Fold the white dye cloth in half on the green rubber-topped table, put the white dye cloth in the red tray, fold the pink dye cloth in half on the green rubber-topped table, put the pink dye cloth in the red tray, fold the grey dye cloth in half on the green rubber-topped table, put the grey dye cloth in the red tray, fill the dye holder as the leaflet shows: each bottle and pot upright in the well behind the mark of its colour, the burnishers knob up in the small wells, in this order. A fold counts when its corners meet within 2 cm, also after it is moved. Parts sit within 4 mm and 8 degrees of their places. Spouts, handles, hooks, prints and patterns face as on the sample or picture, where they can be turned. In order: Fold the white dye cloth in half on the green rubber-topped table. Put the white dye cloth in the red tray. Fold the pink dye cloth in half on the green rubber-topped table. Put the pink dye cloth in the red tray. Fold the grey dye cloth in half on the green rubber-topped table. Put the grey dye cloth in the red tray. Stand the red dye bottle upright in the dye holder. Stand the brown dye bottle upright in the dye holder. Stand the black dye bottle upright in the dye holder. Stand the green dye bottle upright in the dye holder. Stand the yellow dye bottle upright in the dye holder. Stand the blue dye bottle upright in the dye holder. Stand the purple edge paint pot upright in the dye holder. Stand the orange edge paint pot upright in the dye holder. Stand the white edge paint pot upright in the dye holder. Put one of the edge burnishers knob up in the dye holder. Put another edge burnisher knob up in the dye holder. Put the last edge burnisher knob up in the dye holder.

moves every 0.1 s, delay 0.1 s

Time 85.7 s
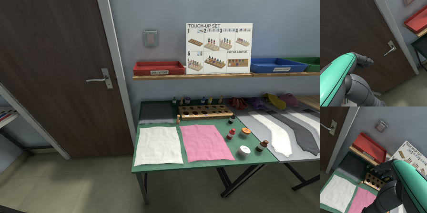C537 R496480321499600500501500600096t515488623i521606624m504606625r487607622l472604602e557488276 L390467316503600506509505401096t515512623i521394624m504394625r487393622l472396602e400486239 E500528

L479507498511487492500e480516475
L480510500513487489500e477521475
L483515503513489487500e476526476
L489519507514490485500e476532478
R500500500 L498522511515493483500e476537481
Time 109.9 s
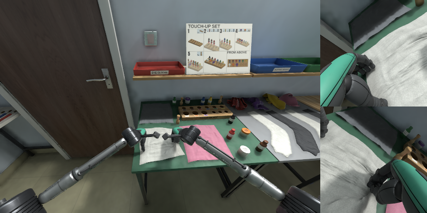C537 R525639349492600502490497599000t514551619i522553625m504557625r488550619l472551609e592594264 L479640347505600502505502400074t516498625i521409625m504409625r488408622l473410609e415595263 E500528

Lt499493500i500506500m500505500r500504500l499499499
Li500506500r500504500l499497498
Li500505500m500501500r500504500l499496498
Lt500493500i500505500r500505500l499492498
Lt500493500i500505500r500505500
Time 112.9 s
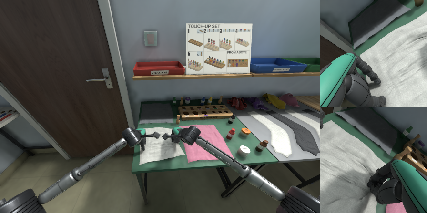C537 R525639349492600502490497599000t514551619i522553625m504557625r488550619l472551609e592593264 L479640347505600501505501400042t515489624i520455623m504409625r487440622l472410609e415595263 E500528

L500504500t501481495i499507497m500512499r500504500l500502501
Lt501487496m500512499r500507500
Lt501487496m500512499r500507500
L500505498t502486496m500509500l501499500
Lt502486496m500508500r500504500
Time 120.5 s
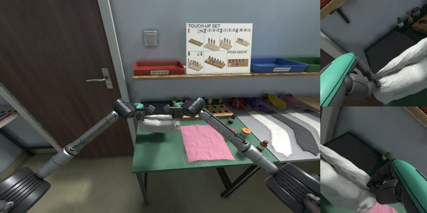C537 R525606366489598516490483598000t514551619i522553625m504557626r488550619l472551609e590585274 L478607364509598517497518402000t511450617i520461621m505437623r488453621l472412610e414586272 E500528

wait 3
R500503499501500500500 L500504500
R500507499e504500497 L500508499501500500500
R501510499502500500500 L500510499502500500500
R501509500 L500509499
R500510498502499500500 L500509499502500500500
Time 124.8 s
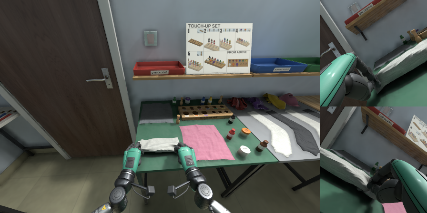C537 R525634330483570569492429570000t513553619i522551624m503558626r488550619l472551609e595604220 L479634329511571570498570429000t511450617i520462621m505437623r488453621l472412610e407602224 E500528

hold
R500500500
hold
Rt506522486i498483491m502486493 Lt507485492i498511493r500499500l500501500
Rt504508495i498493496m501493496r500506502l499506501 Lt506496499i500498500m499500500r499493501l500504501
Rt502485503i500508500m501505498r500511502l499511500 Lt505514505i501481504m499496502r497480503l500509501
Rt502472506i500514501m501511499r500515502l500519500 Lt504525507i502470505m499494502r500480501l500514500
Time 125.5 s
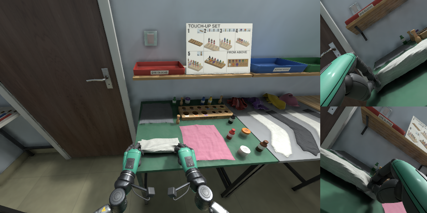C537 R525634330483570569492429570000t513552619i521553624m503558626r488553620l471554610e595604220 L479635329511571570498571429000t511451617i520459621m504437623r487450622l472414610e407602224 E500528

Rt502469506i500517501m501512499l501514499 Lt504525507i502474504m500494502r500488500l501512499
Rr500510500 Li501482503r500495499
Rt500493500i500505500m500503500l501504499 Li499494500r501496499
hold
Rt500502500i500499500m500499500r500501500l500501500
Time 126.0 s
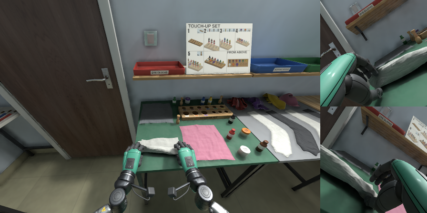C537 R525634330483570569492429570032t515523624i521570625m504570625r488570621l472571609e595604220 L479635329511571570498571429029t515476625i521432625m504431625r487432622l473428609e407602224 E500528

hold
hold
hold
R500498496499500500500t500499500i500501500m500501500r500501500l500502500 L500498496t500501500i500498500m500499500r500499500l500499500
R501496493498500499500t500497500i500503500m500503500r500503500l500503500 L499496492499501500500t500502500i500497500m500498500r500498500l500498500e493495499
R501494490498500499500 L499494490498501500500t500503500i500497500m500497500r500497500l500497500
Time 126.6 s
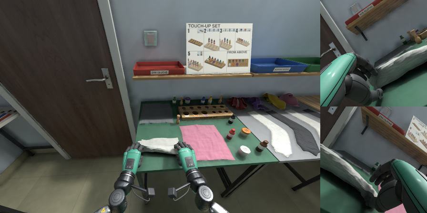C537 R526633329483571568491430571032t515523624i521570625m504571625r488571621l472573609e596603219 L479634327511571570497570429032t515477625i521430625m504430625r488429622l473427609e406601224 E500528

R501493489498500500500t500497500i500503500l500502500e510494498 L498493489497500500500m500498500l500498500
R502492489497500500500t500497500i500503500m500503500r500503500l500503500 L498492488496500500500t501504500i500497500m500497500r500497500l500497500
R503490489496499499500 L497490488496501500500t501502500m500498500
R504488490494498499500t500497500i500503500m500503500r500503500l500504500 L496488490495502500500t500504500i500496500m500497500r500497500l500496500
R505486490493497499500 L495486490494503501500t500502500i500498500l500498500
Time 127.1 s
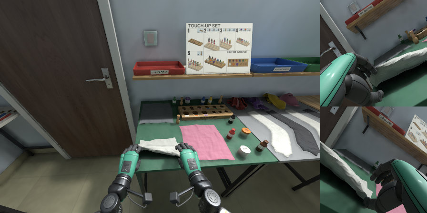C537 R527629323483576563490435576040t515519624i521575625m504575625r488575621l472577609e603599219 L477629321512576564496565424040t515481625i521426625m504425625r488425622l473423609e401597222 E500528

R505485491493496499500t500497500i500503500m500503500r500503500l501503500 L495485491493504501500t500503500i500497500m500497500r500497500l500497500
R506486493494497499500 L494485492493504501500
R506487495495497499500t500497500i500502500m500502500r500503500l500502500 L494486494494503500500t500503500i500497500m500497500r500497500l500497500
R505487496495497499500i500502500m500502500 L494487495495502500500
R505488497495498499500t500498500l500502500 L495488497496502501500t500502500i500498500
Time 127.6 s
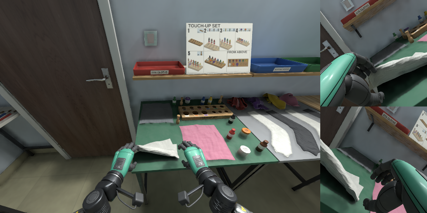C537 R530622319481583553484444581047t515516624i521578625m504578625r488579621l472581609e612590223 L474622317515583554491556418048t515485625i521422625m504421625r488421622l472419610e392589224 E500528

R504491497496498499500l500501500 L496489498497502501500r500499500
R503495498 L498494499498501500500
L499498499
R500499500
hold
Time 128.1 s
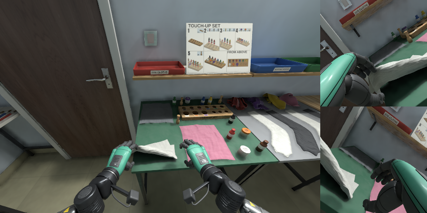C537 R531619318481585550482447583049t514515624i521579625m504579625r488579621l472582609e615587224 L473619316515584551489553416049t515485625i521421625m504421625r488420622l472419610e390586225 E500528

hold
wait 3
L502497504499500500500
L503495508498499500500
L504494510497499500500
L504494510497499501500
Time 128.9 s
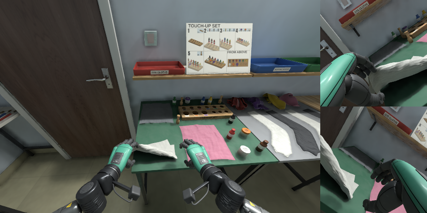C537 R531619318481584550482447583049t514515624i521579625m504579625r488579621l472582609e615587225 L474618319515586549490551415049t515485625i521421625m504421625r488420622l472419610e391587228 E500528

L504493511497499501500
L505494511497499500500
L506494512497498500500
L505495513497498501500
L506495514496498501500e510506518
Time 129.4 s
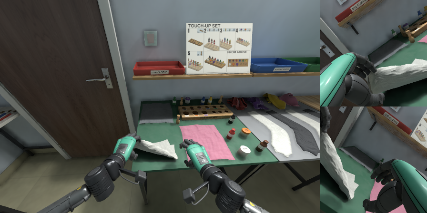C537 R531619318481584550482447583049t514515624i521579625m504579625r488579621l472582609e615587225 L477615325513589545492546411049t515485625i521421625m504421625r488420622l472419610e396592235 E500528

L506497516496499500500e510505520
L506498519495499500500e512506521
L506500521494499500500
L508499525494500500500
L508500526493500501500
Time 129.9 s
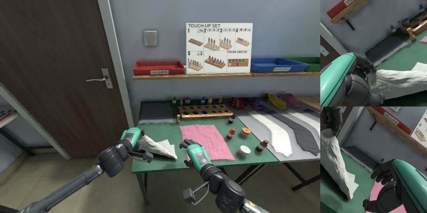C537 R531619318481584550482447583049t514515624i521579625m504579625r488579621l472582609e615587225 L480615333512592537493538408049t515485625i521421625m504421625r488420622l472419610e401594244 E500528

L507500524493500501500
L506501520494500500500
L504504513496500500500
L501508505498500500500
L499517499500500500500
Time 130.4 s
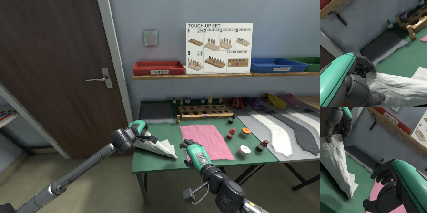C537 R531619318481584550482447583049t514515624i521579625m504579625r488579621l472582609e615587224 L483616343511596527493528404049t515485625i521421625m504421625r488420622l472419610e409596255 E500528

L497524497503500500500
L496525496504500500500
L496522493504500499500e494502485
L496518489505500499500
L496515485506500500500
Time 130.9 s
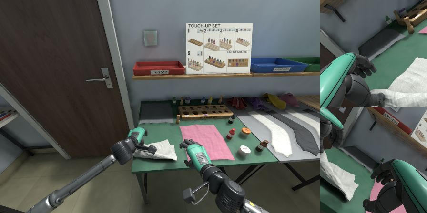C537 R531619318481584550482447583049t514515624i521579625m504579625r488579621l472582609e615587225 L481629340511594533493534406049t515485625i521421625m504421625r488420622l472419610e407598247 E500528

L497512482506500500500
L497510481505500499500
L497508481504500499500
L497507483503500500500
L497505484502500500500
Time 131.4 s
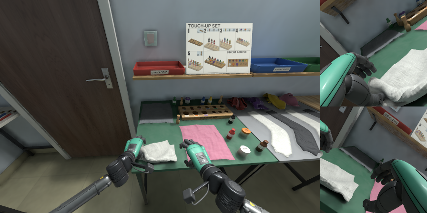C537 R531619318481584550482447583049t514515624i521579625m504579625r488579621l472582609e615587225 L479634331512591541493542409049t515485625i521421625m504421625r488420622l472419610e404598236 E500528

L498504486
L499503487
L499502487e495497494
L498502487e495496494
L499502488e496497493
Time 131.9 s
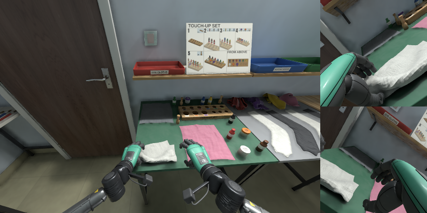C537 R531619318481584550482447583049t514515624i521579625m504579625r488579621l472582609e615587225 L478635324512590541493542410049t515485625i521421625m504421625r488420622l472419610e401597231 E500528

L499501489e497498493
L499501489e497498494
Le498498496
L500499498
hold
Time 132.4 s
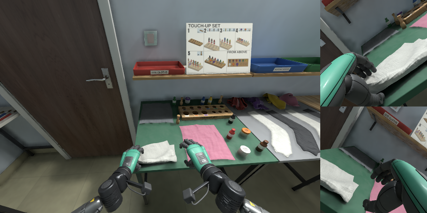C537 R531619318481584550482447583049t514515624i521579625m504579625r488579621l472582609e615587225 L478635320512590541493542410049t515485625i521421625m504421625r488420622l472419610e400596229 E500528

hold
L500500500
hold
L500496500
L499489500
L498483501
L497480501
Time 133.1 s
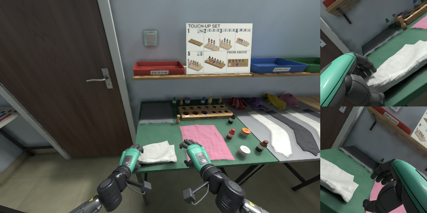C537 R531619318481584550482447583049t514515624i521579625m504579625r488579621l472582609e615587225 L478633320512590541493542410049t515485625i521421625m504421625r488420622l472419610e400596229 E500528

L494479503498501501500
L490478505494504501500
L485479507491506502500
L480481508489507502500
L476484508489507502500
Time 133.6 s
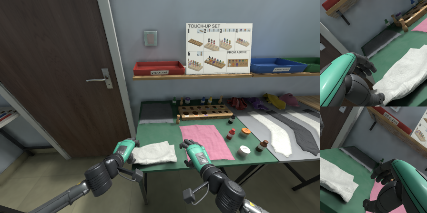C537 R531619318481584550482447583049t514515624i521579625m504579625r488579621l472582609e615587225 L471621323512595530486531406049t515485625i521421625m504421625r488420622l472419610e391586236 E500528

L475487508490506501500
L476491508492505501500
L478494507493505501500
L484496505495503501500
L493498503498501500500
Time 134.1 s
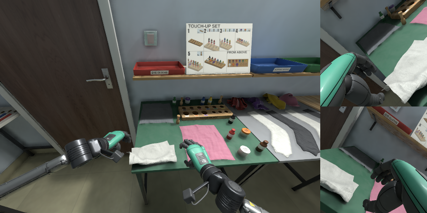C537 R531619318481584550482447583049t514515624i521579625m504579625r488579621l472582609e615587225 L460617326512598516476518405049t515485625i521421625m504421625r488420622l472419610e384574239 E500528

L498500500
hold
hold
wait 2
L501500500
hold
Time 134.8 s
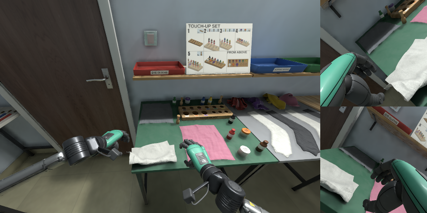C537 R531619318481584550482447583049t514515624i521579625m504579625r488579621l472582609e615587225 L459617326512598515476517404049t515485625i521421625m504421625r488420622l472419610e383571239 E500528

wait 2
Rt501499500i500502501m500499500
Rt501493501i499508502m500491497r500494499l500499500
Rt500484501i496517501m501474481r501478489l503483498
Rt500477499i495520498m502467462r502462465l506462483
Rt500480498i495518497m502476457r502469453l507459461
Rm501491473r502484458l504475456
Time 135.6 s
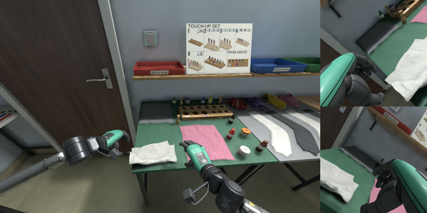C537 R531619318481584550482447583062t515496625i517598626m505548597r489547599l476553601e615587225 L459617326512598515476517404049t515485625i521421625m504421625r488420622l472419610e383572239 E500528

Rm500497489l501494469
Rm500499494r500500492l500501487
Rr500500498l500501496
Rt500504501i500496501
R499500502499500500500t500502501i500497501l500500499
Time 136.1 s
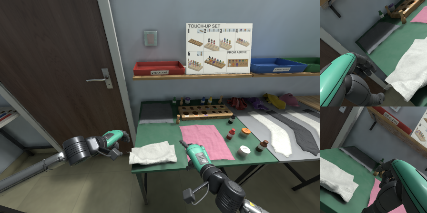C537 R531619318481584550482447583071t515488623i515606624m506543575r490540567l479538561e615587225 L459617326512598515476517404049t515485625i521421625m504421625r488420622l472419610e383572239 E500528

R497500504497499499500t500504501i500495501
R495500505496499499500t500503501i500497501
R495499506496499498500i500496501l500501499
R495499507496499498500t500503501
R495500507496498498500t500506501i500493501m500500499r500501499
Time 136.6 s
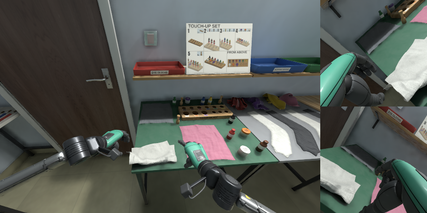C537 R529619320482587545480452585063t515493625i515599625m506543575r490540566l478539560e613589230 L459617326512598515476517404049t515485625i521421625m504421625r488420622l472419610e383572239 E500528

R494500508495498498500t500502500i500497500m500501500
R493499508494498498500t500506499i500495499
R492500508494498498500t500508499i500493499
R493500509494498497500t500509500i500496500r500500501
R492500510494498497500t500511500i500494500m500499500
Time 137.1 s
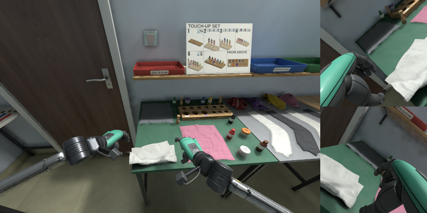C537 R526620324484592536475461589049t515503625i515590625m506544575r490541566l478539559e610591239 L459617326512598515476517404049t515485625i521421625m504421625r488420622l472419610e383572239 E500528

R491501510493497497500t500510500i500493500
R490501510492497497500t500509500i500488500
R491501510492497497500t500509500i500488500
R490501510493498497500t500509500i500489500
R490502509495498497500t500508500i500495500
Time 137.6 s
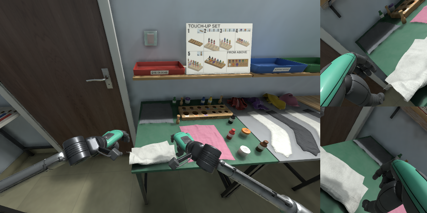C537 R522621329488596524470474592031t515515625i515578625m506543574r490541566l478539559e606592248 L459617326512598515476517404049t515485625i521421625m504421625r488420622l472419610e383572239 E500528

R490504509495497497500t500507500i500495500
R490505509495497497500t500503500i500495500
R490506509496497497500t500505500
R490506508496497498500t500505500i500495500
R491507507496498498500t500506500i500495500
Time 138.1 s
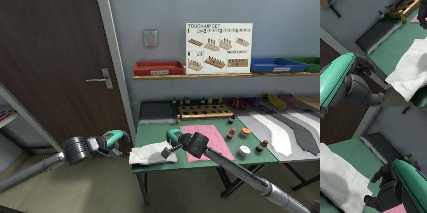C537 R516624334493599513463485592016t515525625i515569625m506543574r490541566l478539559e597594258 L459617326512598515476517404049t515485625i521421625m504421625r488420622l472419610e383572239 E500528

R492507507496498498500t500506500i500495500
R492507506496498498500t500505500i500495500e491498513
R492507506497498498500t500502499i500498499
R493507505497498498500t500507498i500493498m500500499r500500498l501500499
R494507505497498498500t500504500i500497500m500501500r500499500l501500500
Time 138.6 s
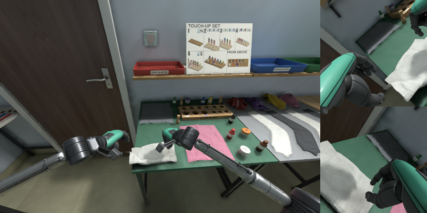C537 R511628337496600506460493591005t516532624i516563625m506543574r490541566l478539559e592593264 L459617326512598515476517404049t515485625i521421625m504421625r488420622l472419610e383572239 E500528

R494506504497499498500
R494506504498499498500t499502501i500499501r500500501
R494506504498499499500i500496500
R495506503498499499500t500504499i500496499r500501499
R497503502t500501500i500499500r499500500
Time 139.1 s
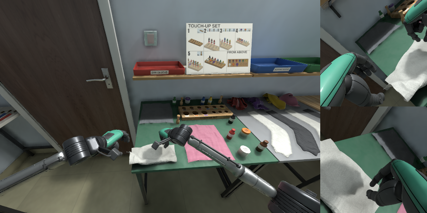C537 R509631339499600501458499591000t515537625i516559625m506544574r490540566l479539559e588593266 L459617326512598515476517404049t515485625i521421625m504421625r488420622l472419610e383572239 E500528

R499501501i500499500
Rt500499500
hold
Rr501500500
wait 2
R500501500
R500503500500499500500
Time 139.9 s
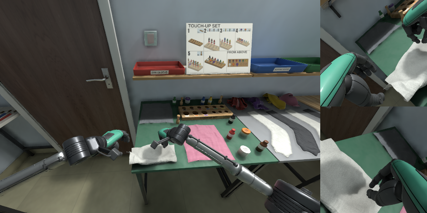C537 R508632339500600500457500590000t515538624i516556625m506544574r491540566l479539559e587594267 L459617326512598515476517404049t515485625i521421625m504421625r488420622l472419610e383572239 E500528

R500506499
R500509500
R500511500
R500509500
R500505499
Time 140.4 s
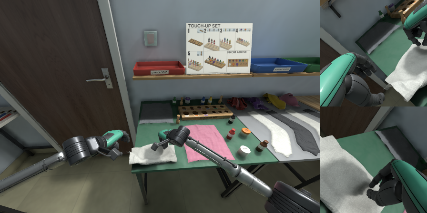C537 R508636339500600500456500590000t515538624i516556625m506544574r491540566l479539559e587594266 L459617326512598515476517404049t515485625i521421625m504421625r488420622l472419610e383572239 E500528

hold
R500501500
hold
hold
hold
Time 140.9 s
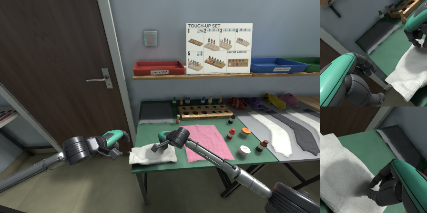C537 R508637339500600500456500590000t515538624i516556625m506544574r491540566l479539559e587595266 L459617326512598515476517404049t515485625i521421625m504421625r488420622l472419610e383572239 E500528

R500500500
hold
R500501500
hold
R500501499
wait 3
R500500500
hold
hold
R500500500
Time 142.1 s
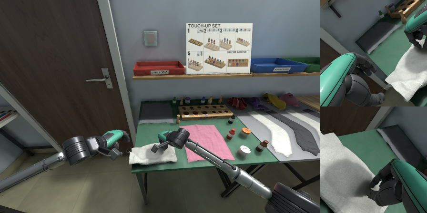C537 R508638339500600500456500590000t515538624i516556625m506544574r491540566l479539559e587595266 L459617326512598515476517404049t515485625i521421625m504421625r488420622l472419610e383572239 E500528

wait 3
R501500499
R503500498
R504500497
R504500497499500500500
R504500497
R504500498
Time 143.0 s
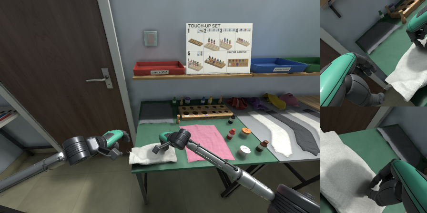C537 R510638338500600499456500590000t515538624i516556625m506544574r491540566l479539559e588595265 L459617326512598515476517404049t515485625i521421625m504421625r488420622l472419610e383572239 E500528

R504501497
R504501497
R504501497
R504501497
R503501497
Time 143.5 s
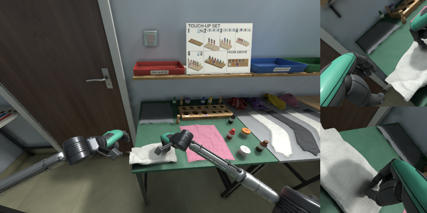C537 R512639337500600499456500590000t515538624i516556625m506544574r491540566l479539559e590595263 L459617326512598515476517404049t515485625i521421625m504421625r488420622l472419610e383572239 E500528

R504500497
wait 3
Rt500498500
hold
Rt499498501
R500501500t500503499i501497499
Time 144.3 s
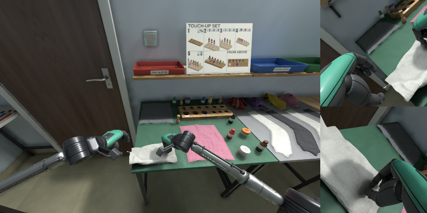C537 R513639336500600499456500590000t515538624i516556625m506544574r491540566l479539559e591595262 L459617326512598515476517404049t515485625i521421625m504421625r488420622l472419610e383572239 E500528

Rt500508498i501492498m500500497r500500498l500500498
Rt501513495i502488495r500500497
Rt501511496m500500497l500500497
Rt501507498i501494498m500500497r500500497
Rt501506498m500500497r500500497l501500498
R500501500t501508497i501492497m500500497l501501498
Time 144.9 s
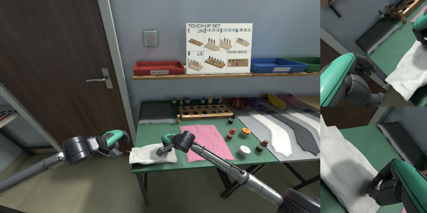C537 R513639336500600499456501590000t515542623i517552624m506544571r491540563l479539557e591595262 L459617326512598515476517404049t515485625i521421625m504421625r488420622l472419610e383572239 E500528

Rt501507498i501494498m500500497r499500497l501501498
Rt501504499i501496499m500500497l500500498
Rt501502499i500498499m500500497r500501497l500500498
Rt501501500i500499500r500501499l500501499
Ri499500500m500500501r500502500
R502501499t501500500i500501500m500499503r500501502l500500502
